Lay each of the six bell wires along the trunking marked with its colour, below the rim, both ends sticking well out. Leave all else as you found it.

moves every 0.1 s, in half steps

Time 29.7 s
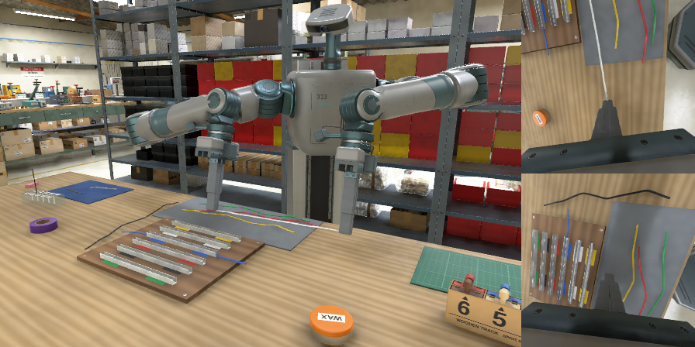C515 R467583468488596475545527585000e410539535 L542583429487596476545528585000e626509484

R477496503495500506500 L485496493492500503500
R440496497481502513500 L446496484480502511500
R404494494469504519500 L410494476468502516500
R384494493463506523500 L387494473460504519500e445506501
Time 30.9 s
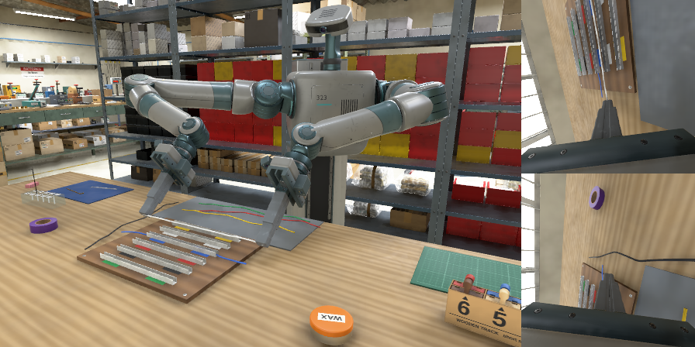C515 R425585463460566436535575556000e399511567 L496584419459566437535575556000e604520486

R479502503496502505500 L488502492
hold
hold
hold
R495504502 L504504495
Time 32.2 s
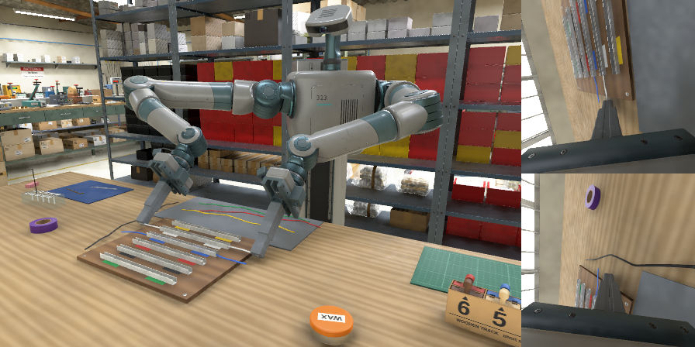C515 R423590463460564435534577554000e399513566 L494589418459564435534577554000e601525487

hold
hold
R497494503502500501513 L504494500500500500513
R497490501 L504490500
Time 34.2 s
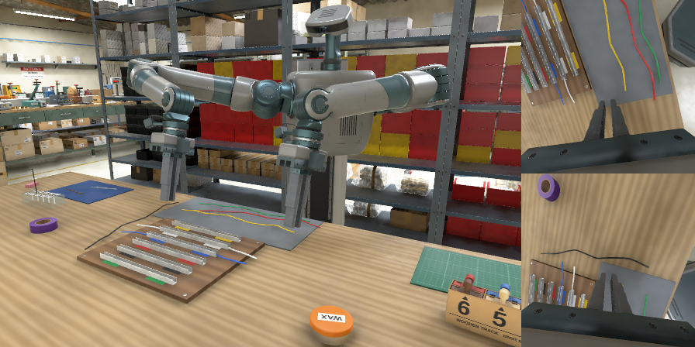C515 R435583489489597480545523586013e401498575 L515583440484597483566523572013e604509487

R522520548540496479500 L540520542532512468500
R521528545538496480500 L537528539529512469500
R516524533526496486500 L527524528521508479500
R511512520514498493500 L516512518
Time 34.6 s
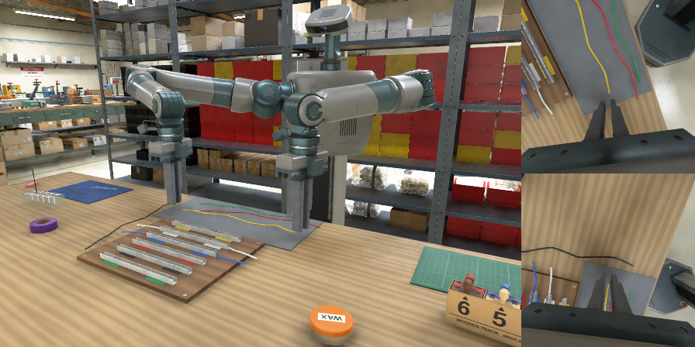C515 R438587495500600499544501590013e400503571 L520587445499600499572501569013e596512488

hold
hold
R501498503
hold
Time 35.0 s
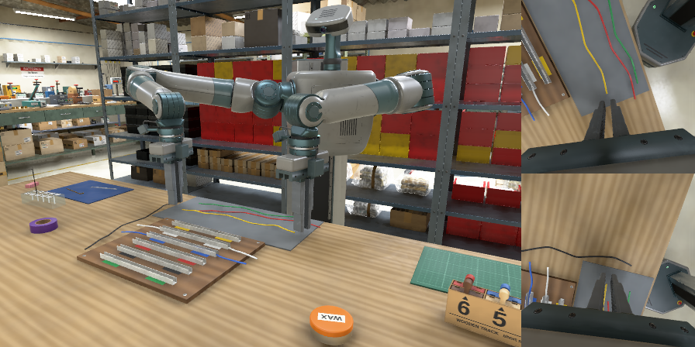C515 R438588496500600500544500590013e400503570 L521587446500600500572500569013e595512488

hold
R521502492 L487502518500492500500
R539508483 L473508534500486500500
R541514482500502500500 L471514535500486500500
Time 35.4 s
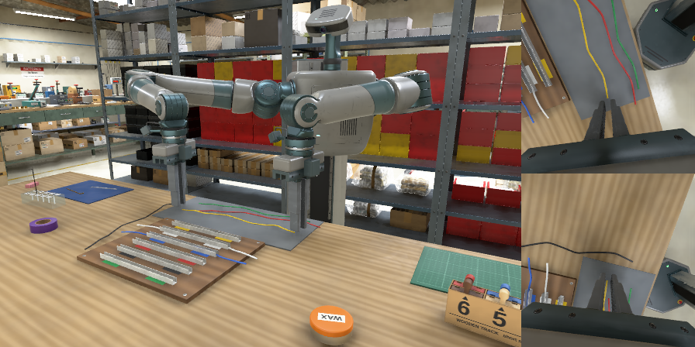C515 R440588494500600500544500590013e400507568 L519588448500600500570500572013e594512489

R528518486 L480518524
R515518496 L492518512500496500500
R509516500 L499516508
hold
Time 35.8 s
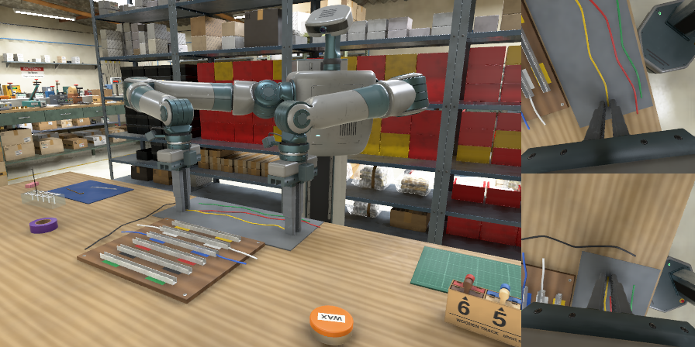C515 R444592492500600500545500589013e400513564 L516592451500600500567500574013e592514489

R502504501 L503504503
hold
R502502501500500500497 L503502503500500500497
hold
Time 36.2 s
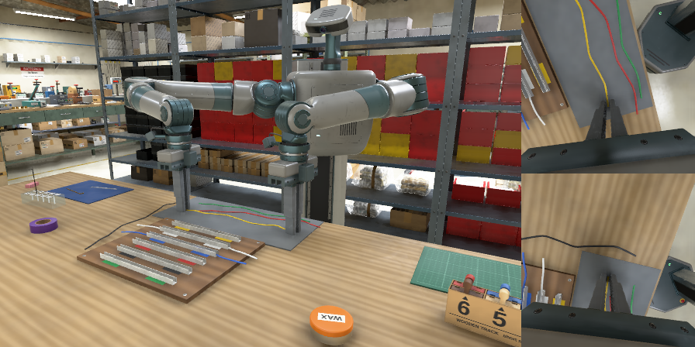C515 R444592492500600500545500589010e400513564 L516592451500600500567500574009e592514489

R501502503500500500497 L501502503500500500497
hold
R501502503500500500497 L502502501500500500497
hold
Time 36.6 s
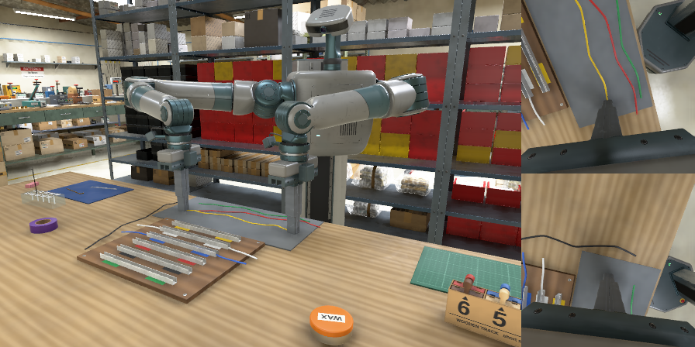C515 R444592492500600500545500589000e400513564 L516592451500600500567500574000e592514489

hold
hold
R501488503494502504500 L502488501494488504500
R499472502488506508500 L502472501487476509500
R498460504485506509500 L504462500480470515500
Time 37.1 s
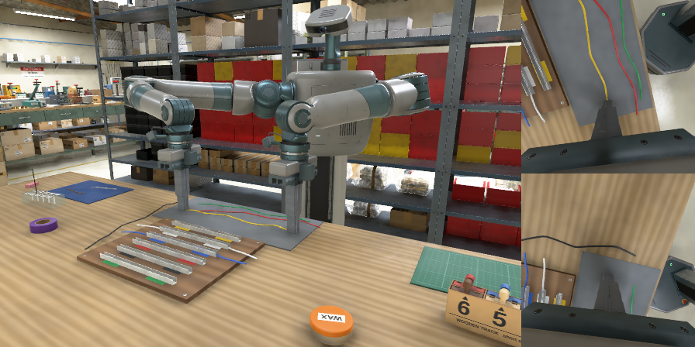C515 R444591492499600498546503589000e400511565 L516591451499600497563503578000e594513489

R498456505485506509500 L509456500474474519500e560448488
R497462507486506507500e503466523 L512462499471480520500
R494468508489504506500e500476524 L510468498471484520500
R493480506e501484516 L509480500478490514500
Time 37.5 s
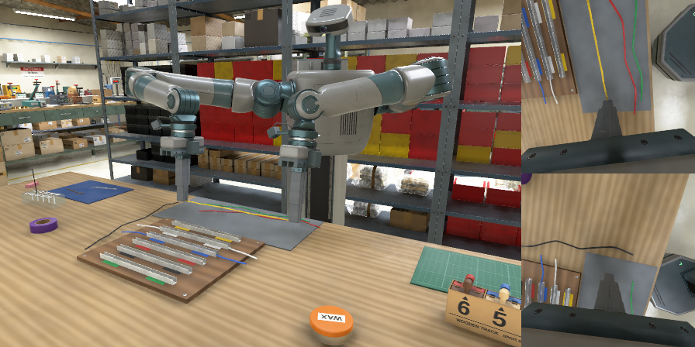C515 R443585493494599489549512586000e400504570 L517584450489598481551522583000e605504487

Re501490507 L507488499
R496496505
hold
hold
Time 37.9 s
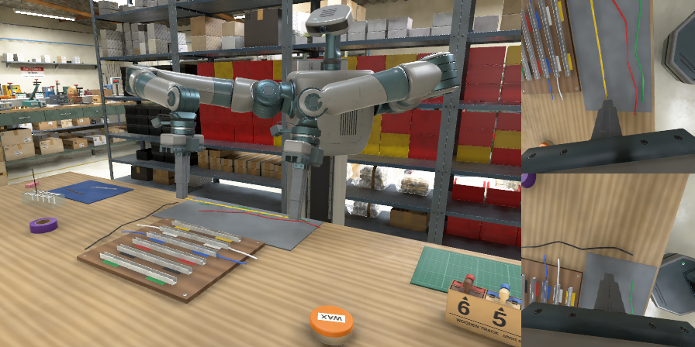C515 R443583493494599488549513586000e400503571 L517583451485596476548528583000e609502487

hold
R484496486489502510500 L495496478487500505500
R470494469477504516500 L481494456474500513500
R461494456468504523500 L468494439465502519500
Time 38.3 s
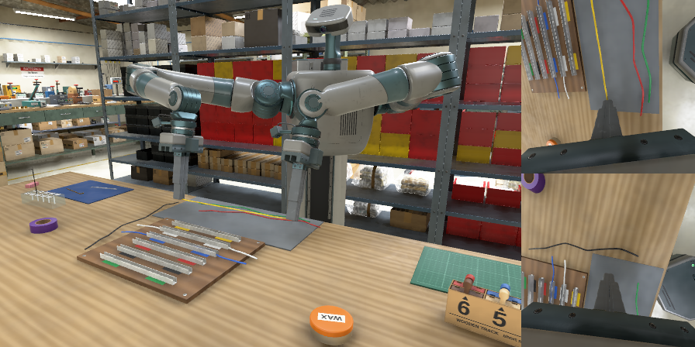C515 R441583490490597480549522584000e400502571 L514583447481593469547537581000e609502487

R458494452465504524500 L465494436460502519500
R458496452465504524500 L465496436460502521500
R458498452465504524500 L467498437460502521500
R459502455464504525500 L468502439460502521500
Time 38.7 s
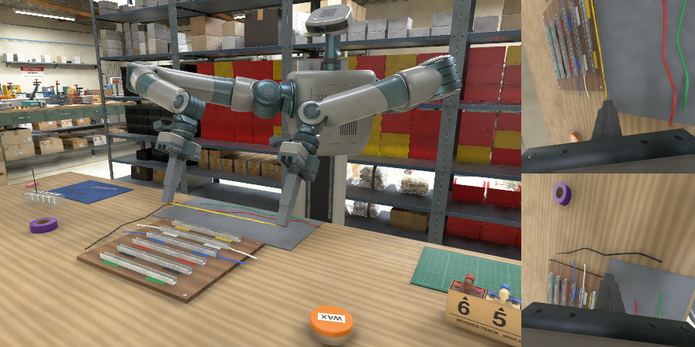C515 R434583481478590462546544577000e400500573 L507582437469581450542559569000e609504486

R463504457464504525500 L469506442460502521500
R464508457469504521500 L471510443465500519500
R465510460475504517500 L472512446471500515500
R474510471483502512500 L482510459481500509500
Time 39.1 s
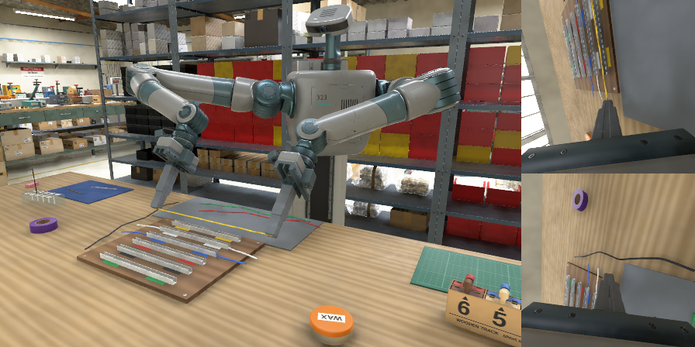C515 R429584473468579447542562567000e400503572 L501584428460567438535574557000e609512485

R484506486
hold
hold
hold
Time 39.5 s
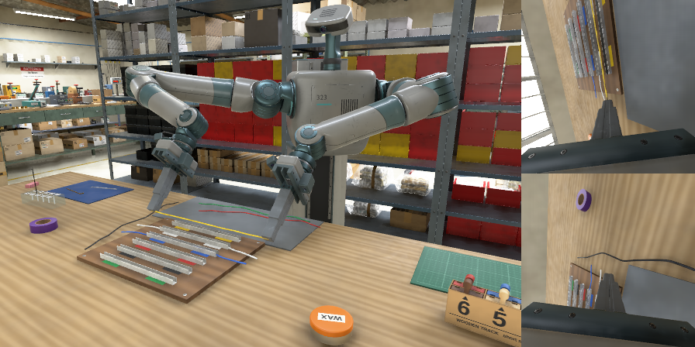C515 R428585472467577445541564565000e400504571 L500585427459565436535576555000e608514485

L506498496498498499500
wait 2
R498504504 L506502496
R500508504 L504508495
R500516504 L504514495
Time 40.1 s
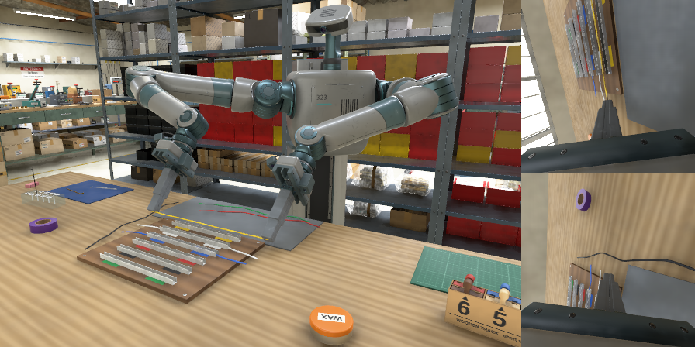C515 R428585472466577445540564565000e400504570 L500585427458564436534577554000e608515485

R498520504 L503518497
R498522504 L503520497
R499520502 L505518498
R499514502 L505512498
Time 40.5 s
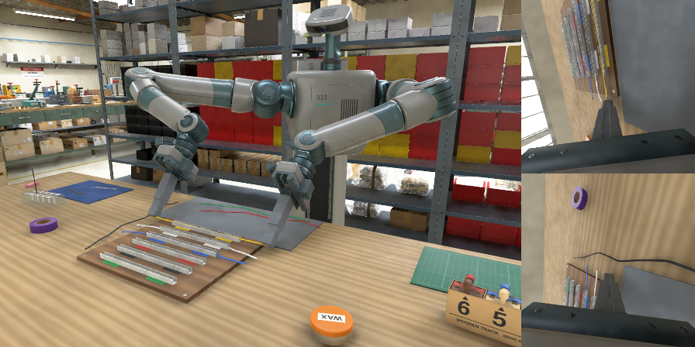C515 R428589472466577446540564565000e400506569 L500588426459564436534576555000e607518485

hold
hold
hold
R498494504500502500513 L504494500498498499513
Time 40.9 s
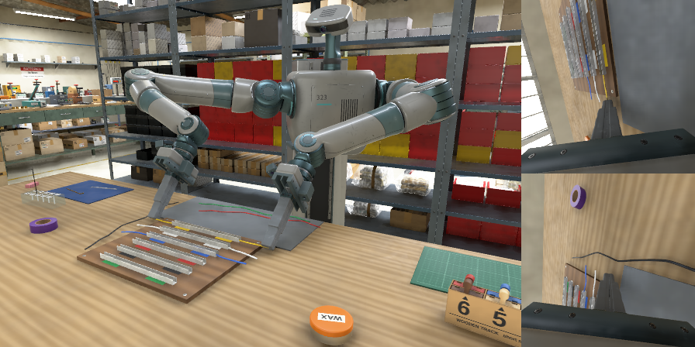C515 R428590472466577445540564565000e400507569 L500589426459564435534577554000e607518485

R498492504 L505490498
R499490502
R503490503 L505490504500500500500
R512478517503498499500 L517478521503500497500e509472500
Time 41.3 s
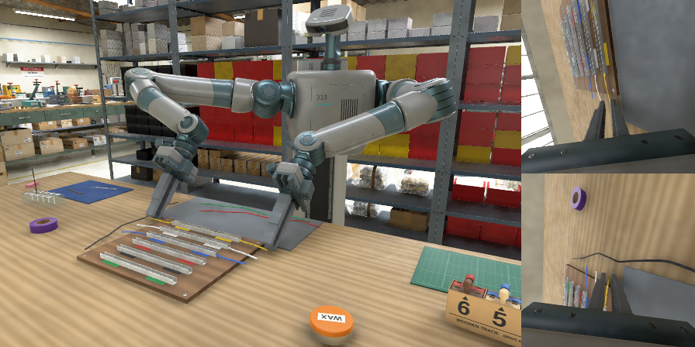C515 R428589472466577446541564565013e400506569 L501588426459564435534577554013e607518485

R523464530505496498500 L532464541509502495500e525454498
R532456541514494493500 L548458553516502490500e535430501
R538462542520492489500 L558466557525504485500
R538476537526488486500 L565476550531504479500
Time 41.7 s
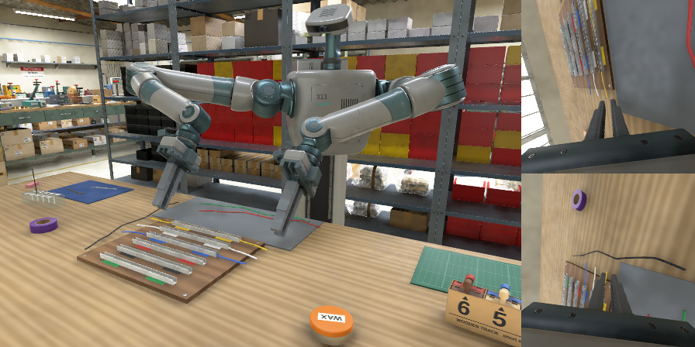C515 R432583477470581450541559570013e400501572 L507583433462570440538571559013e613508485

R540488533532486482500 L567488546538506474500
R538496533535484481500 L569496547541506473500
R541500532537484482500e498518486 L569502547544506472500
R542504532536482483500e497530477 L568504549544506472500
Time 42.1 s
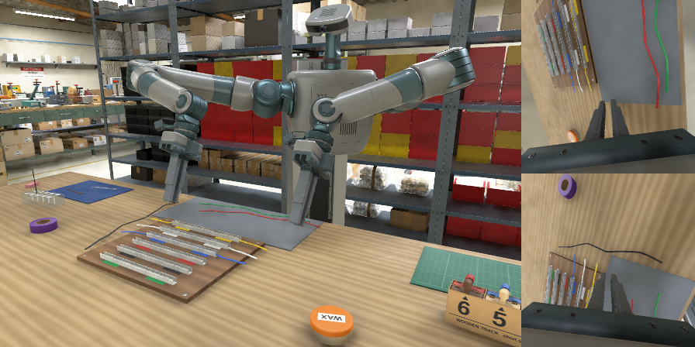C515 R438582483482592464540540583013e401499573 L518582440472586458549550571013e617499486

R542504532536484483500e494548471 L569504547544506472500
R541506532538484484500e493558462 L568506549543506469500
R541508532538484484500 L568510549543506469500
R541520532539482487500 L567522550543506469500
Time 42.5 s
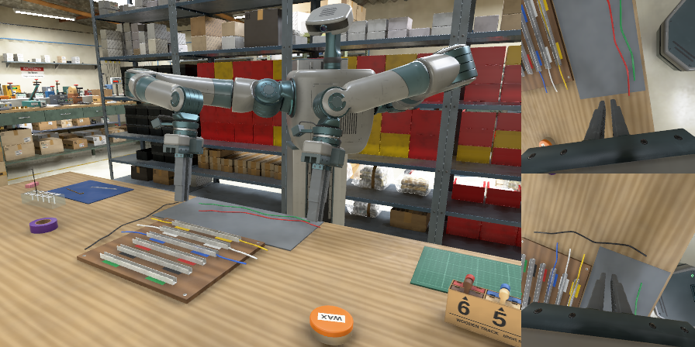C515 R445584488493598483534518592013e400507567 L529583448487597481558523578013e617498486

R539528531536484488500 L564530547539506472500
R529524522526488492500 L548526535527504479500
hold
R506502507
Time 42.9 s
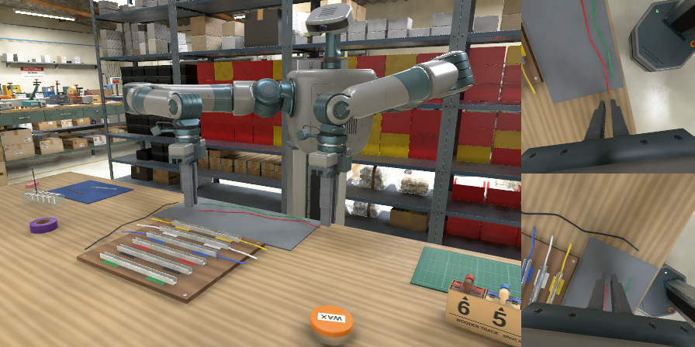C515 R450588491500600499528501596013e400517561 L537587453499600498561502579013e616502486

L505498504501500498500
hold
hold
R522502495500502500500 L484502517500502500500
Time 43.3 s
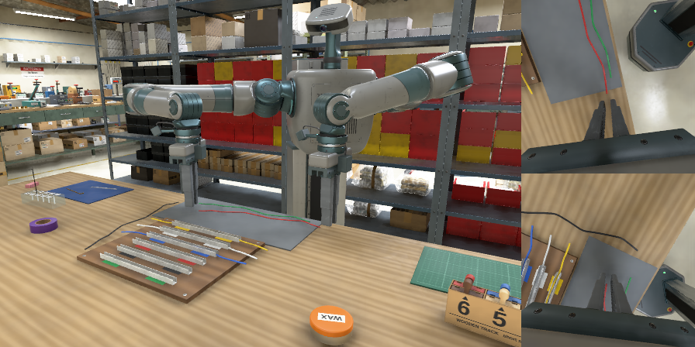C515 R450588492500600500527500596013e400517560 L538588454500600499562500579013e615502486

R541508492 L471506531
R544514491500502500500 L469512534
R531518494 L478518523
R516518499 L492518512500500500500
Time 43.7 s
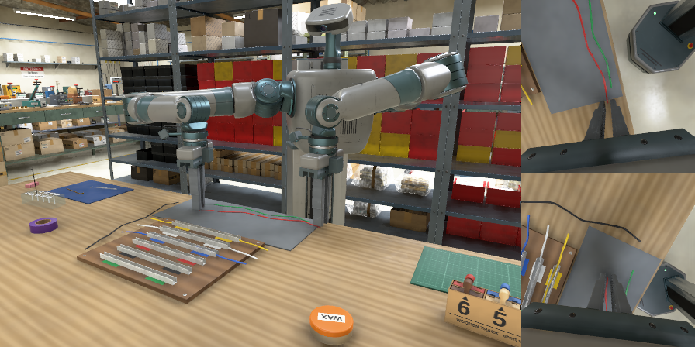C515 R455590490500600500528500596013e401525555 L534589458500600499562500578013e612503486

R508516501 L499516506
L501510503
R501504503
hold
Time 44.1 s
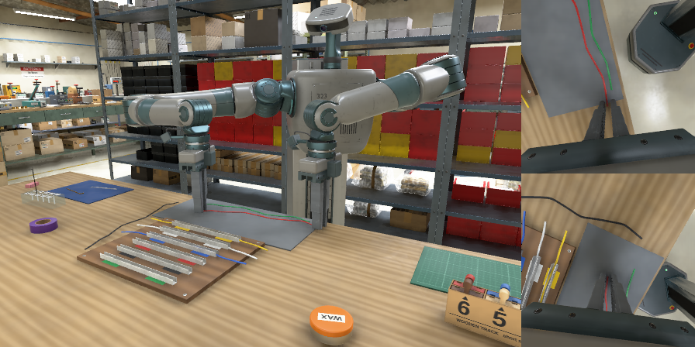C515 R456592490500600500528500596013e401526555 L533592458500600499562500578013e611504486

R501504503500500500497 L501502503500500500497
hold
R502504501500500500497 L501502503500500500496
hold
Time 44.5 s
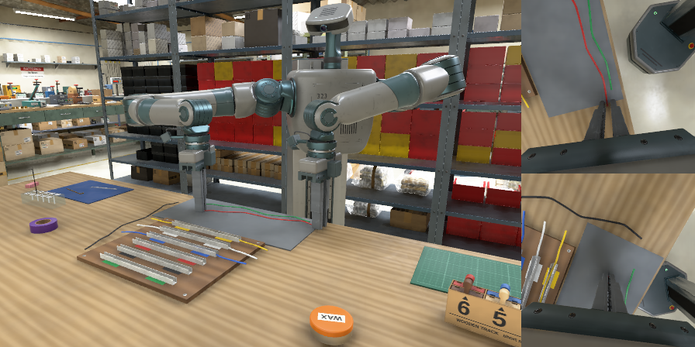C515 R456592490500600500528500596003e401526555 L533592458500600499562500578013e611504486

R502504501500500500497
hold
L502502501500500500497
hold
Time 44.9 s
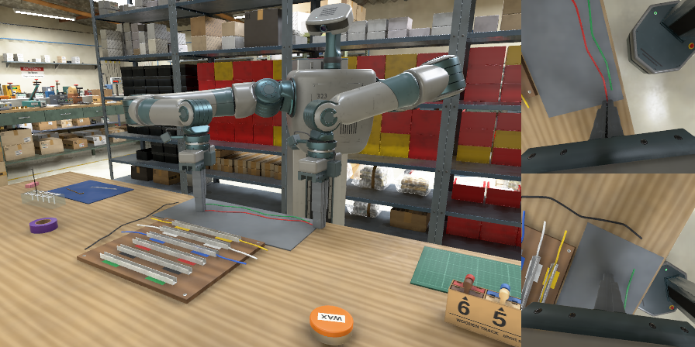C515 R456592490500600500528500596000e401526555 L533592458500600499562500578001e611504486

hold
hold
R499490502495506502500 L504490502496486505497
R497476503489512504500 L504476500490472508500
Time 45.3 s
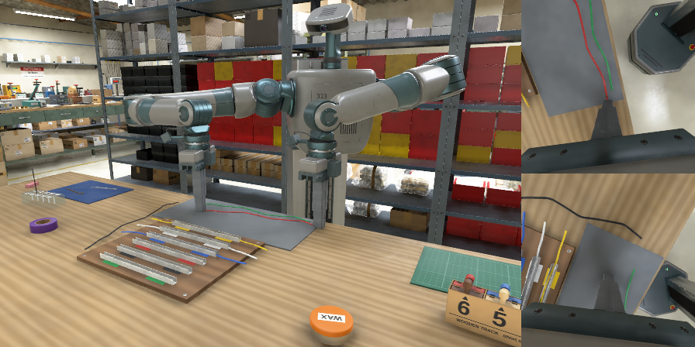C515 R456592490500600499530501595000e401526555 L533591458499600499560501580000e612504486

R496464505484514506500 L507464499482464511500
R495458506484512506500 L509458500474464513500
R495460506484510506500 L511460501468470516500
R493464506487508505500 L512466499466476517500
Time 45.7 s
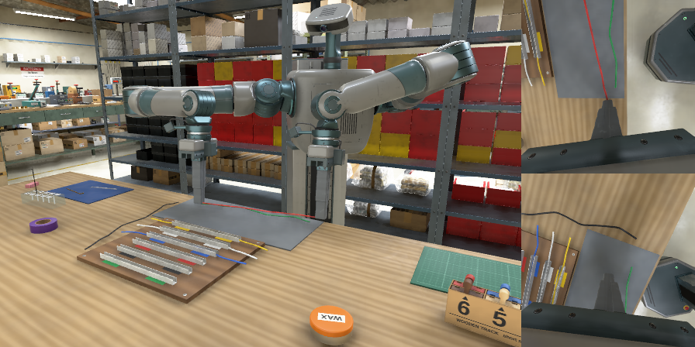C515 R455585491496599490536511593000e400519559 L534585458493598483542518589000e618496487

R494476504 L509476500474486513500
L510486498486492507500
R496494505499502502500
hold
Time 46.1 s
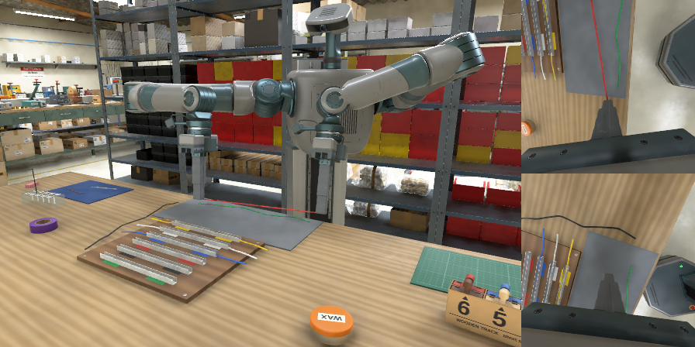C515 R455583491496599487538514592000e400516561 L534583458488596475537528589000e622491488

L510500498
hold
R483498488495502506500 L497500479494500499500
R464496459484506510500 L472498441480504504500
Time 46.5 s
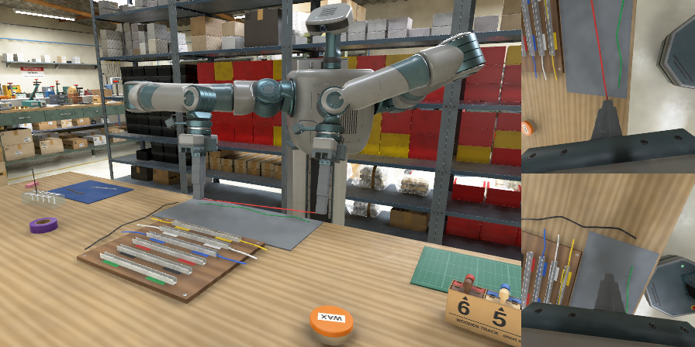C515 R455583489495599485538516591000e400515561 L533583457488596473537529588000e622492488

R446496431473508516500 L451498405470506508500
R434494417466510517500 L438496386464508512500e454522499
R432494412462510520500 L434494380462508516500
R432494412462510520500 L434494380462508516500
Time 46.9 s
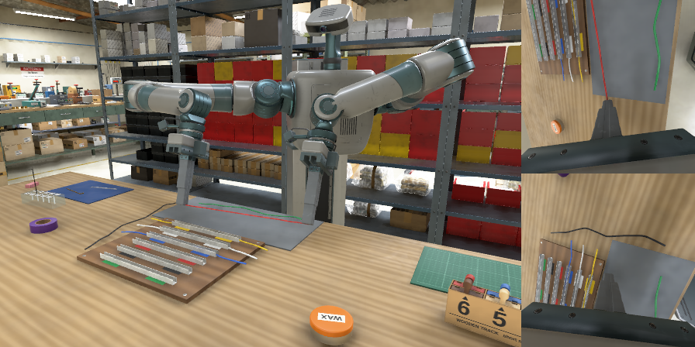C515 R445583476486593467540536584000e400515562 L522583439478588457537548580000e616495487

R435494411464510521500 L436494381462508516500
R435496411464510521500 L434498380463508514500
R435500411464510521500 L434498380465508515500
R434502413464510521500 L433500382467508516500
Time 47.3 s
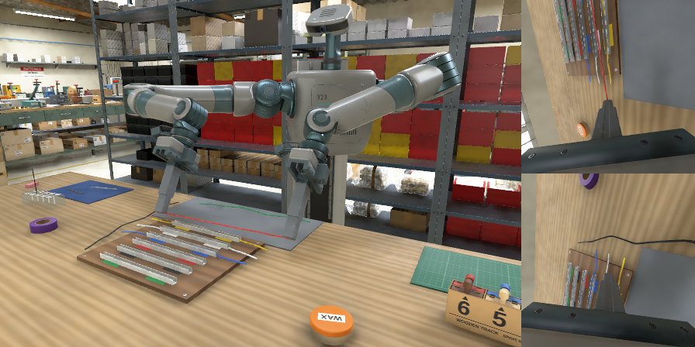C515 R435583460474583451540556573000e400518561 L510583420468576443536565567000e608503487

R436502414466510522500 L435502382469508515500
R438502415466510522500 L434502384469508515500
R442506421469510519500 L440504391472506514500
R450510431475510517500 L448508406477506512500
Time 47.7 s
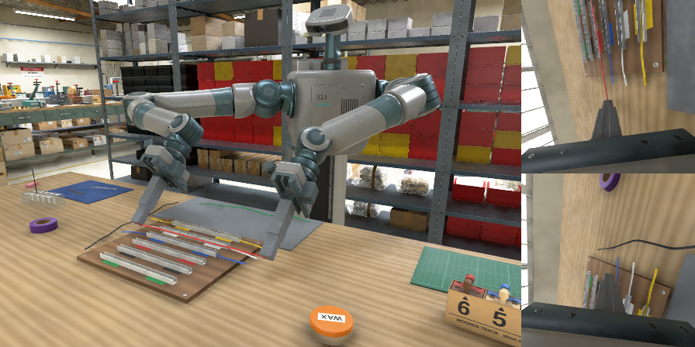C515 R425584446464570438536572559000e401525557 L498584402459564435533577555000e598515488

R463510450483508512500 L465508431483504508500
R478506472 L484504458
hold
L506496492496498500500
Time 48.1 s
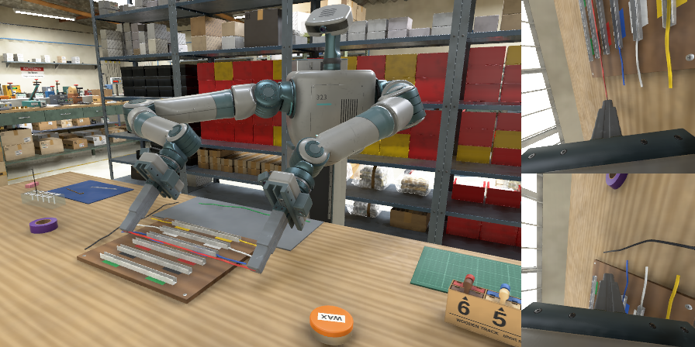C515 R421585441460565435535576555000e402531555 L493585395456559433532580550000e590522490

L510498498
hold
hold
R499500502501500503500 L509504500
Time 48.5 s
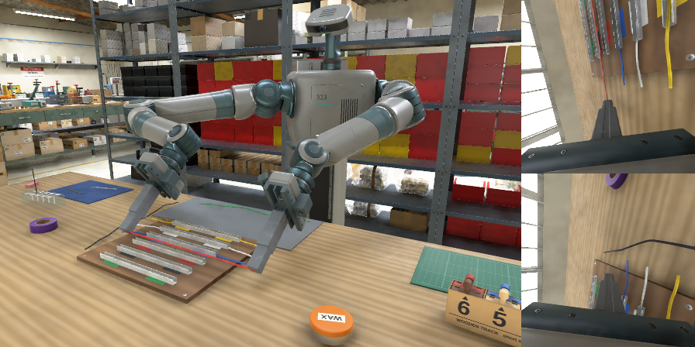C515 R421585441460565435535576554000e402531555 L493585395456559432531581550000e590523490

R499500502502500505500 L508508501
R499504502504502506500 L508514501
R499506502506502507500 L506516501
R499506502506502507500 L506518501
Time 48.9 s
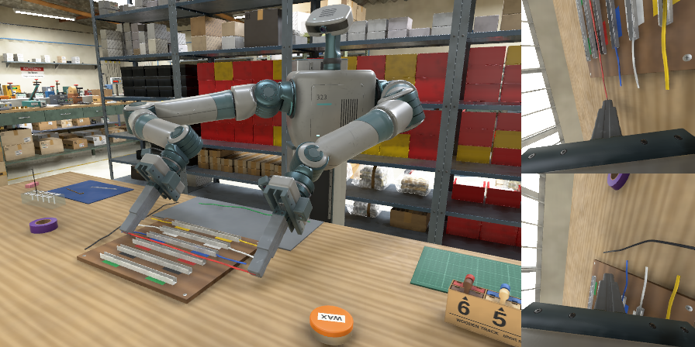C515 R421586441458565436533576556000e402533553 L493587395456559432531581550000e590524490

R501504503503500508500 L506518501498498499513
R500502504502500505500 L506508501
L505498502
L503494503
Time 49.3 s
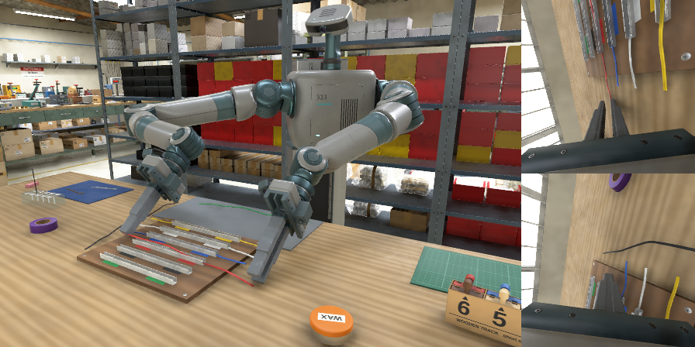C515 R421587441456564437531576557000e403534552 L494589395457558431531581549013e589525490

R498498504 L504492506
R483498514 L510484516e509482495
R464498525 L520474529e529464489
R454498534 L524468535
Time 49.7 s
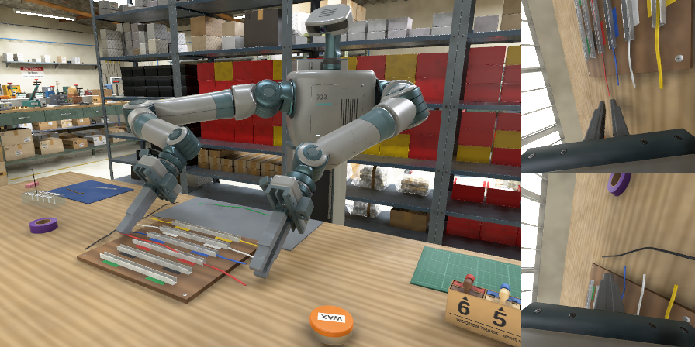C515 R418587443456564437531576557000e402531554 L495586397457558431531581549013e592522489

R454500534 L524470535
R467508524 L515480525
R481514513
R493514506 L504496506
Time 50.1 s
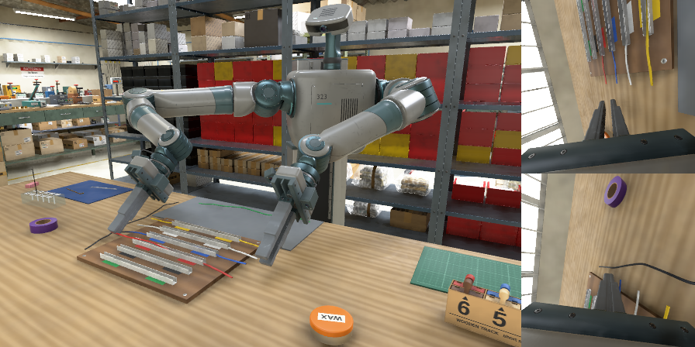C515 R412589446456564437530576557000e400522559 L498583401457558431531581549013e597517488

hold
hold
hold
hold
hold
